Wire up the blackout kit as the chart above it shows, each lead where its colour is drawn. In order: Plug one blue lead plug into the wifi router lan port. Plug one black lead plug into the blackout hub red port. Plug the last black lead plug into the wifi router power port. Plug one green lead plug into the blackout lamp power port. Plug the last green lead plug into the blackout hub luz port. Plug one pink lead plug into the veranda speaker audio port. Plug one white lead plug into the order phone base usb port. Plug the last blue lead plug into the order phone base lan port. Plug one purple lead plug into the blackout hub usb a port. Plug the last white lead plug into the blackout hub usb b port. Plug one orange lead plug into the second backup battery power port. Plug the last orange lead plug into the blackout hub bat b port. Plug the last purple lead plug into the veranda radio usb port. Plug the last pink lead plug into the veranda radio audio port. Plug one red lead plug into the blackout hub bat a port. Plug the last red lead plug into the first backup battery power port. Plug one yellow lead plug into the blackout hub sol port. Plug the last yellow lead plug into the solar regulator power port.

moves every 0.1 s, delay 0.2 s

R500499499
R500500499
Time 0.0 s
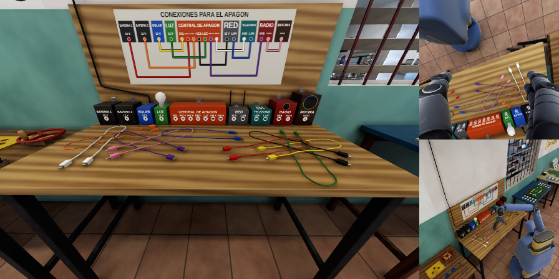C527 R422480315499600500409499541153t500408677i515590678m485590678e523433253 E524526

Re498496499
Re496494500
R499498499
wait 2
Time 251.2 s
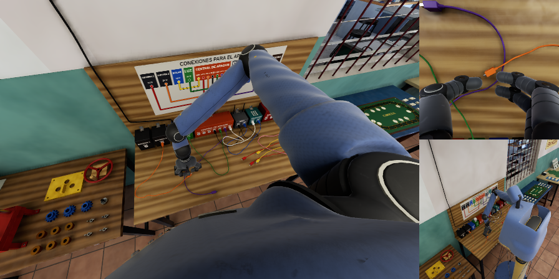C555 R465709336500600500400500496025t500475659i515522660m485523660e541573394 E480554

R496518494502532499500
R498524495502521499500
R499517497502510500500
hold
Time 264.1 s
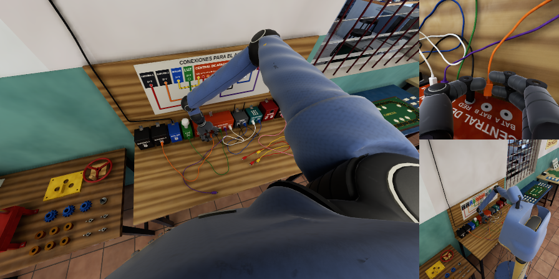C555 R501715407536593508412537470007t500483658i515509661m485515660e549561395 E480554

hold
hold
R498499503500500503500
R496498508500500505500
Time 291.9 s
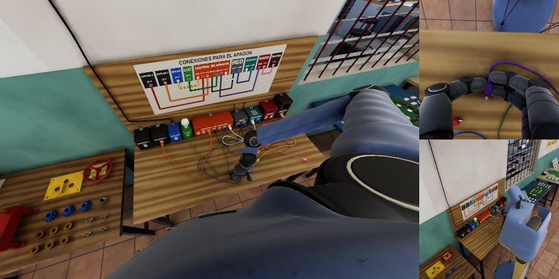C555 R545724335499600502403500476006t500484657i515510659m485513659e642589354 E480554

R498470499495527496500t500508497i500494498
R498476500491533493500t500509496i500493497m500492497
R498485501486536491500t500510495i500492496m500491496
R498492502482536490500
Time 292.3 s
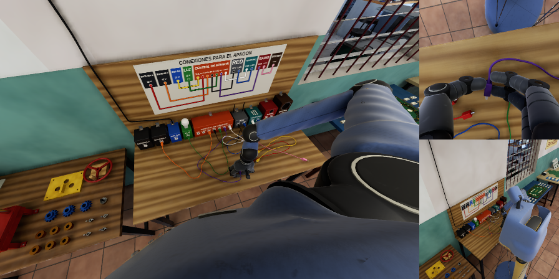C555 R545713335502600497400503506006t500484658i515511659m485513660e639584359 E480554

R499496502480535492500e495494505
R499497501480534495500t500510494i500492496
R500497501480533498500
R501497501480531501500
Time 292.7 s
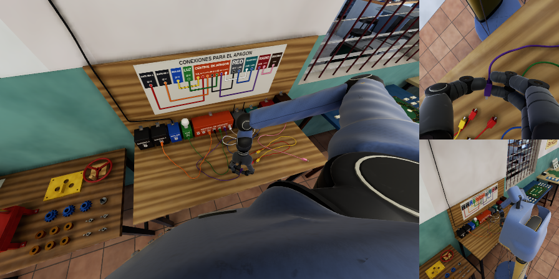C555 R545710335505595469418521552005t500484658i515510659m485513660e638582360 E480554

R501497501480530504500
R501498500481530508500
R502499500483530510500
R504499500485526512500
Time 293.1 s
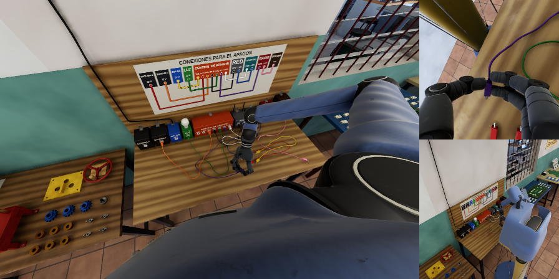C555 R544709335484582446447539575005t500484658i515510659m485513660e648582350 E480554

R506501499486519514500
R508503499488511515500
R510505499489504515500e501506497
R512507499490498515500
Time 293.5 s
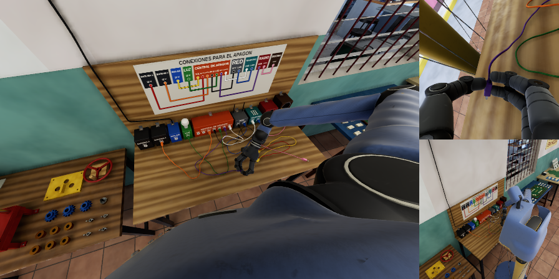C555 R546710335450561439464549579005t500484658i515510659m485513660e657583340 E480554

R512508499491494515500
R510507499493493512500
R507505498495494509500
R504502498497496506500
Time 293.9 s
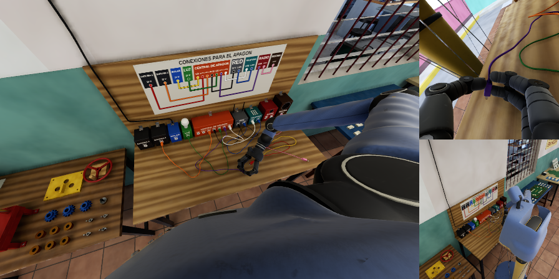C555 R550712335444543430451551571005t500484658i515510659m485513660e652588344 E480554

Rt500509496i500493497m500492497
R500499499500499500500t500507497i500494498m500493497
hold
R499499499t500508496i500494497
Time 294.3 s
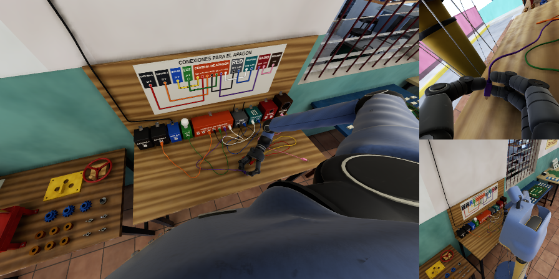C555 R552713334444537425444549566006t500484658i515510660m485513660e649590347 E480554

Rt500507496i500495497m500494497
R499498499t500502498i500501499m500500498
R500497499t500495500i500509500m500507500
R500497498t500492500i500512500m500509500
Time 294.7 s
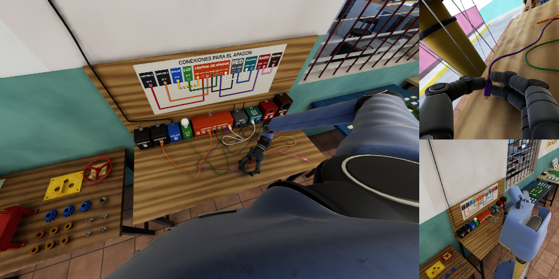C555 R552713334445537425444549566007t500483658i515512660m485514660e649590347 E480554

R499497498t500492500m500509500
R499497499t500496500m500505500
R499497499m500501500
R499497499
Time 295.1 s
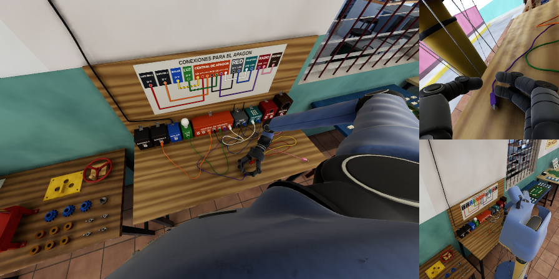C555 R552712334445537425444549566025t500476658i515522660m485523660e649589347 E480554

R500496499501501497500
R500496499504505493500
R500495498507508489500
R500494497508509486500
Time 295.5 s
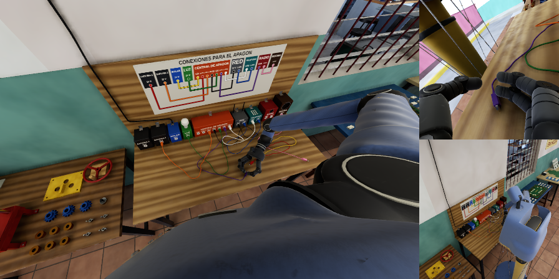C555 R552711334444541428448550569025t500475658i515523660m485522660e652587344 E480554

R499494498509509485500
R499495499510509484500
R499495499511509484500
R499495499511508484500
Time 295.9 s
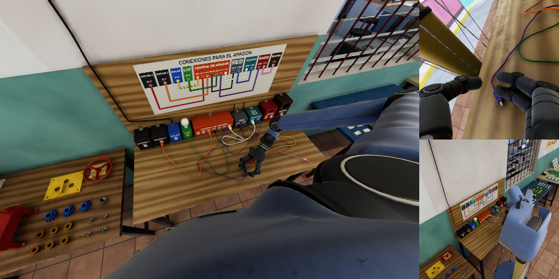C555 R552710335447562441469550581025t500476658i515523660m485522660e661580335 E480554

R499496498512507484500
R499498498512506484500
R498499498513505484500e501494500
R498500499513505484500
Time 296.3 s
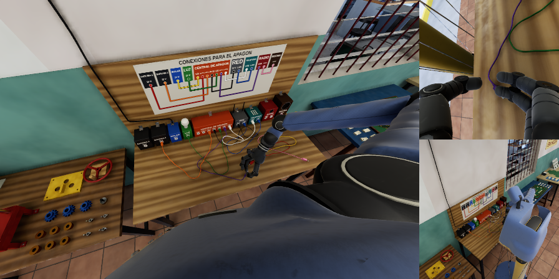C555 R552710335459581459489540591025t500476658i515523660m485522660e666575330 E480554

R497501499513504484500
R498502498513503484500
R498502498514502484500
R498503498514501483500
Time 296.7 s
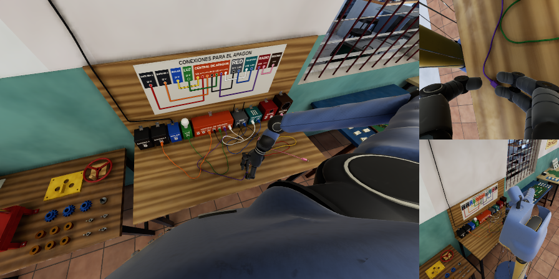C555 R552711336480596480503521598025t500476658i515523660m485522660e663576334 E480554

R498503498512500486500
R497501499508500491500
R499500498504500494500
R499500498503500495500
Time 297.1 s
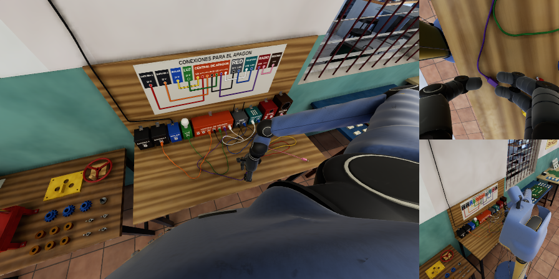C555 R552712336496600495507506600025t500476658i515523660m485522660e656582342 E480554

R499501498503499496500e495515500
R499501498503499496500e499525492
R500500498503500496500e502524490
hold
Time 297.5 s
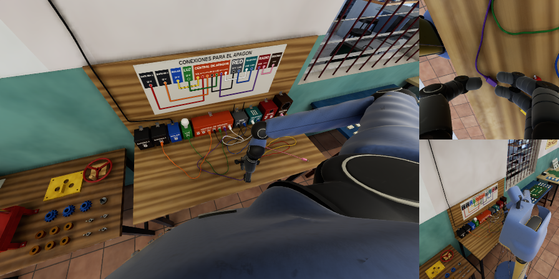C555 R552713336501600498506502600025t500476658i515523660m485522660e653589343 E480554

hold
hold
hold
R499498500500490500500t500493500i500507500m500508500
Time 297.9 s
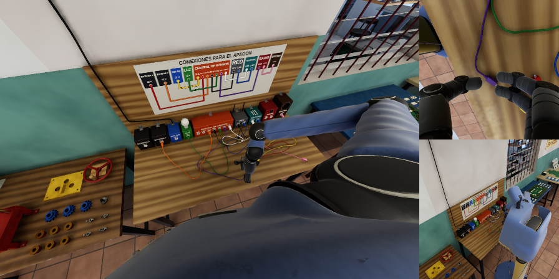C555 R552713336503600500506500600025t500476658i515523660m485522660e652593343 E480554

R499497502500480501500t500487504i500515505m500515505
R499496503500475501500t500487505
R499495503500473501500
R500495504500472500500
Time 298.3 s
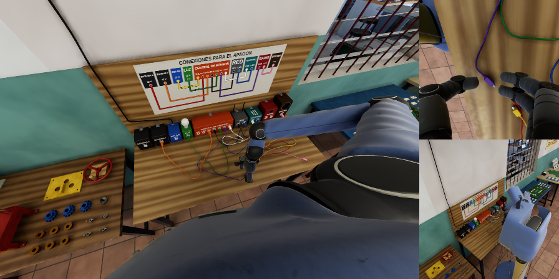C555 R552713337502600500482500598048t500464662i515535664m485534664e653592342 E480554

R500496504500472500500
R499496504500472501500m500501500
R499496503500472501500e506491497
R500496503500475501500
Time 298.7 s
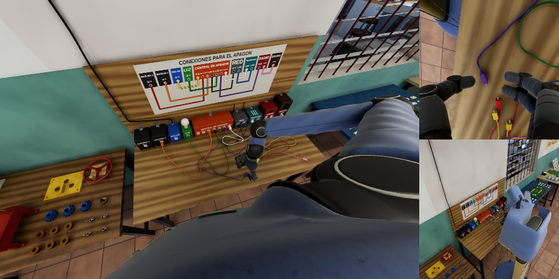C555 R552711339501600500443500582054t500461664i515538665m485537665e654591342 E480554

R500496503500478500500
R499497501500487500500
hold
hold
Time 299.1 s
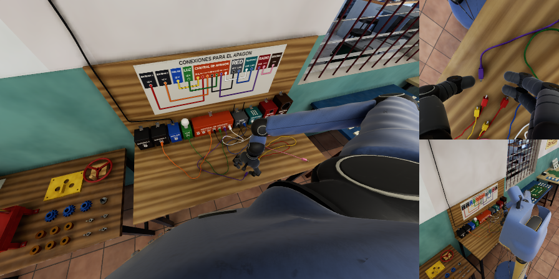C555 R552711341500600500420500561054t500461663i515538665m485537665e654589342 E480554

R498499500500500500500t500498503i500504506m500504506
R496500502t500490512i500512513m500512513
R494501504501500501500t500489512m500511511
R492502505i500507506m500507506
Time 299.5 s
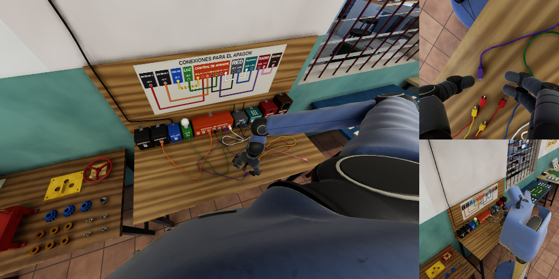C555 R551711342500600500420500560070t500454672i515547675m485547675e653589342 E480554

R492502505501500501500i500502502
R491501505501500501500
R492501504501500501500
R494501503501500501500t500499500
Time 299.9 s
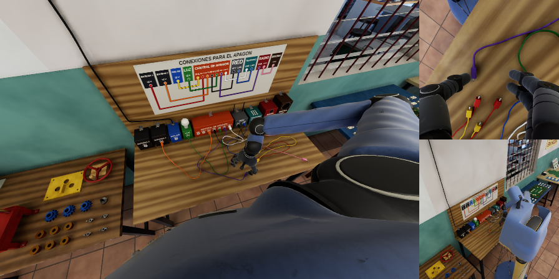C555 R548712344498600501420498561079t500449676i515551678m485551678e652591344 E480554

R496500501
R497499500
hold
hold
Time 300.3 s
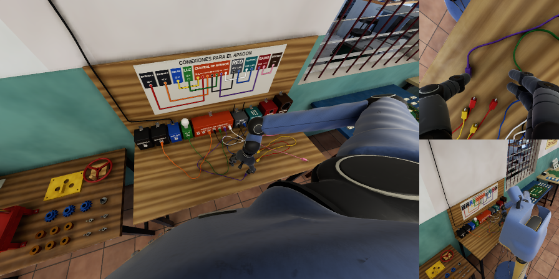C555 R547713346497600502420497560080t500449676i515551678m485551678e651592344 E480554

hold
hold
hold
R500499498
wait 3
R500501498
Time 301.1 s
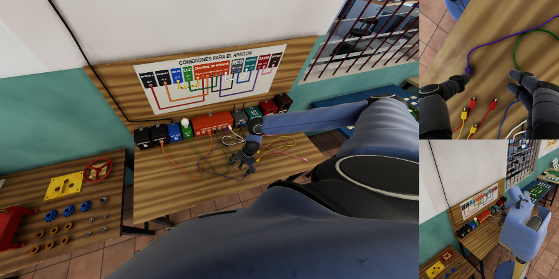C555 R547713345497600502420497560080t500449676i515551678m485551678e651592344 E480554

R500504498
R500505498
R499504499
R499502499
hold
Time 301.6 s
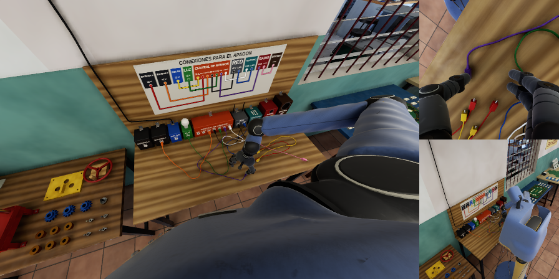C555 R547715345497600502420497561080t500449676i515551678m485551678e651593344 E480554

R501499498
R503499496
R504499495t500499501
R504498495
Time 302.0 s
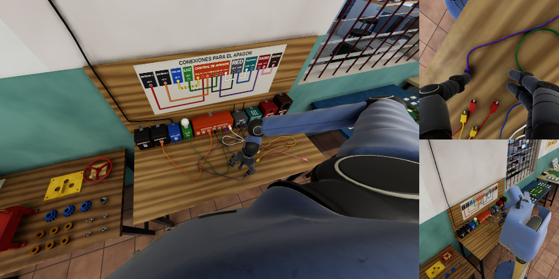C555 R548715345498600502420497561079t500449676i515551678m485551678e651593343 E480554

R504499495t500498501
R504500495t500498500
R504500495t500498500
R503500496
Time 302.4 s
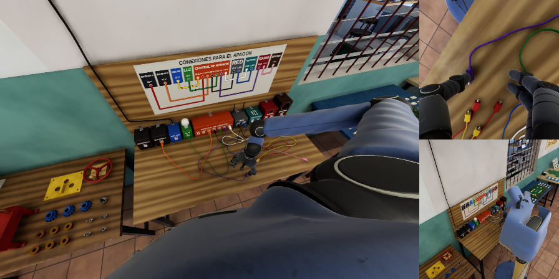C555 R550715343498600502420497560080t500448677i515551678m485551678e653592342 E480554

R503501496
R504501495t500501500
R503501496
R502501497
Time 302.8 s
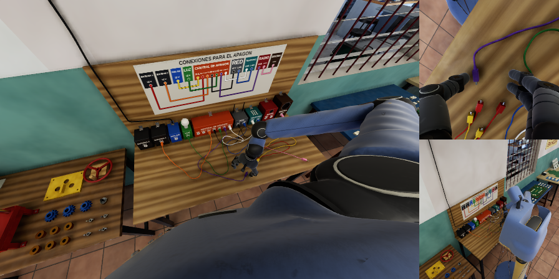C555 R551716342498600502420497561081t500447677i515551678m485551678e655591340 E480554

hold
hold
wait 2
R506490496500499500500
R515484492499497499500
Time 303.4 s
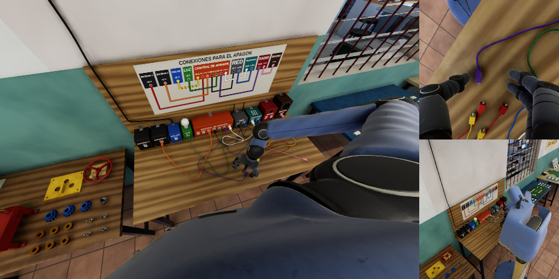C555 R552717341497600502420497560081t500448677i515551678m485551678e655591339 E480554

R527487486498495497500
R535496482498493496500
R533502484498494497500
R523505488498496498500
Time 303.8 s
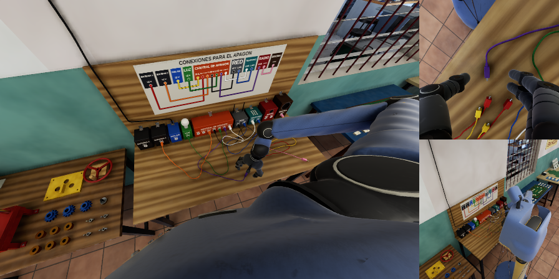C555 R561712337500600500417500556081t500448677i515551678m485551678e662584333 E480554

R511505493499498498500
R503504498
hold
hold
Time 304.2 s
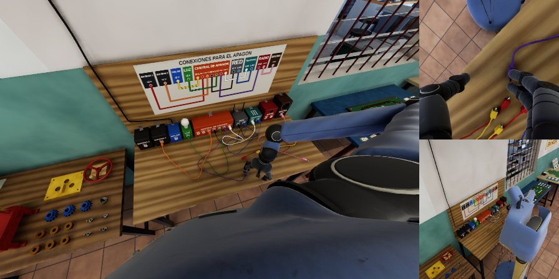C555 R569715334503600498414503551080t500448677i515550678m485551678e665582330 E480554

R498501500
R497501501
R495500502
R494500502i500503501
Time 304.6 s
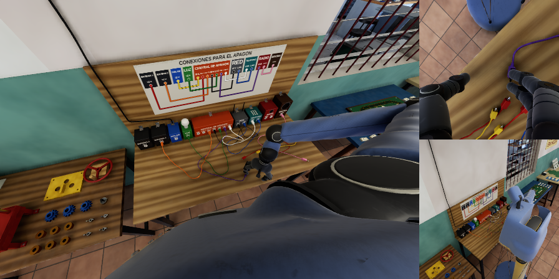C555 R569715334502600499414503551080t500448677i515549677m485551678e665582330 E480554

R494500502
R494500502i500505501
Ri500505501e497500505
R498500500
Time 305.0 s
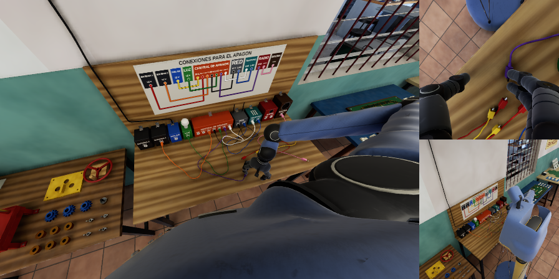C555 R567715335502600498414503551080t500448677i515550678m485551678e663584331 E480554

Ri500499500
hold
hold
R502496497
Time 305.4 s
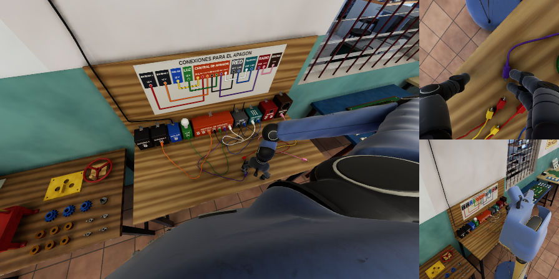C555 R566715335503600498414503551081t500448677i515551678m485551678e662584333 E480554

R504494495
R506495494
R506498494
R504501496
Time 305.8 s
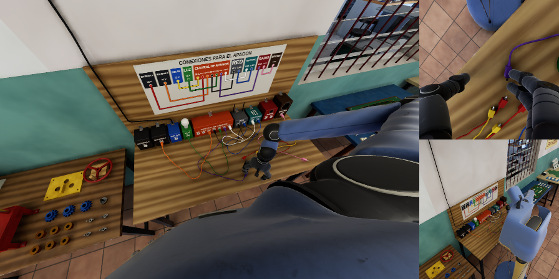C555 R569714334503600498414504551081t500448677i515551678m485551678e664582331 E480554

R501504498
R500504499
R500503498
R500503498
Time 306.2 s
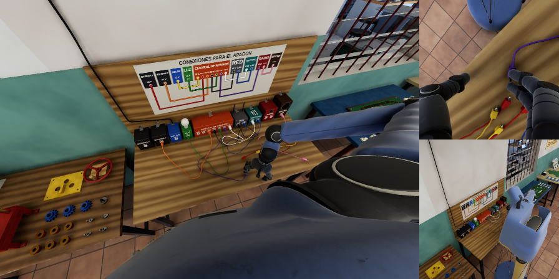C555 R569715334503600498414503551080t500448677i515550678m485551678e665582330 E480554

hold
hold
R500495498
R500487499
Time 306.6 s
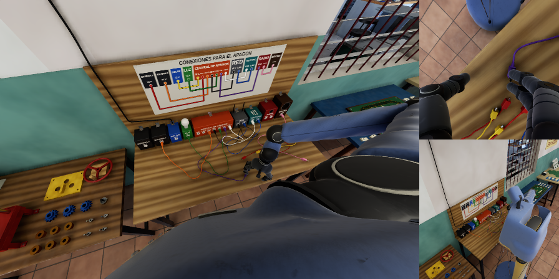C555 R569715334502600499414502552080t500448677i515550678m485551678e665581329 E480554

R499483499
R499485498
R499490499
hold
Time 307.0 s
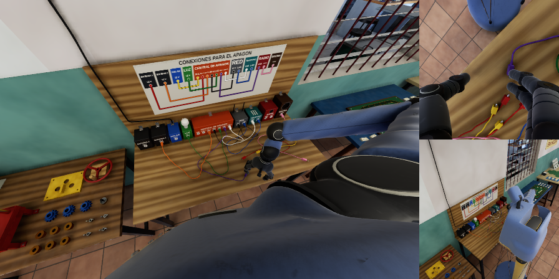C555 R569709333503600498414503551081t500448677i515551678m485551678e666579329 E480554

hold
hold
Ri500513500
hold
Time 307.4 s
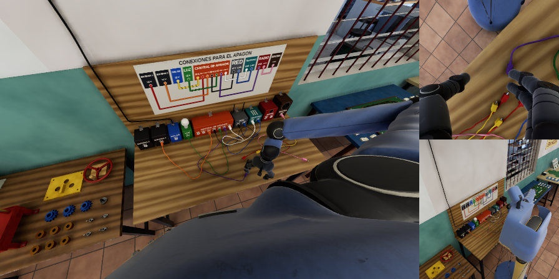C555 R569709333503600498414504552081t500448677i515551678m485551678e666579329 E480554

Ri500513499
Ri500513498
Ri500513498
Ri500513498
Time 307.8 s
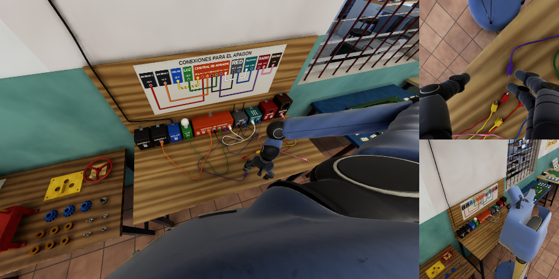C555 R569709333503600498414504552088t500448677i515567678m485551678e666579329 E480554

Ri500513497
Ri500513496
Ri500513496
Ri500512496
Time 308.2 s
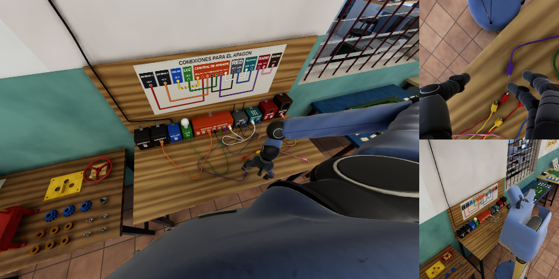C555 R569709333503600498414504551096t500448677i515583675m485551678e666579329 E480554

Ri500509497
Ri500508498
R500499498i500506498
R506502495i500505498
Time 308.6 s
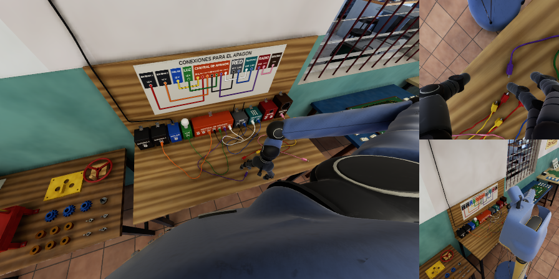C555 R569709333503600498414504551103t500448677i515596671m485551678e666579329 E480554

R513504491i500505498
R517506488
R518508487i500504499
R514510490i500504499
